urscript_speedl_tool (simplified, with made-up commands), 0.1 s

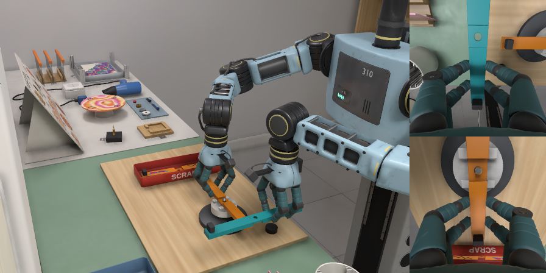R 40 622 979, -1 100 -1, -89 -1 -45, 17, tips 19 -16 129, 19 17 131, -19 17 130, -19 -16 130. L 177 560 790, 0 100 0, -44 0 90, 17, tips 18 16 130, 19 -17 130, -19 -17 130, -19 16 130. Base. Camera 697, 1 43 90, 100 -2 0

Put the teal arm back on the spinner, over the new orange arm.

right: speedl(in_tool([0.000, 0.000, 0.000, 0.00, 0.00, 0.00]), a=5)
right: rq_move(251)
right: set_thumb([0.000, 0.000, 0.000])
right: set_index([0.000, 0.000, 0.000])
right: set_middle([0.000, 0.000, 0.000])
right: set_ring([0.000, 0.000, 0.000])
left: speedl(in_tool([0.000, 0.000, 0.000, 0.00, 0.00, 0.00]), a=5)
left: rq_move(251)
left: set_thumb([0.000, 0.000, 0.000])
left: set_index([0.000, 0.000, 0.000])
left: set_middle([0.000, 0.000, 0.000])
left: set_ring([0.000, 0.000, 0.000])
set_base([0.000, 0.000, 0.00])
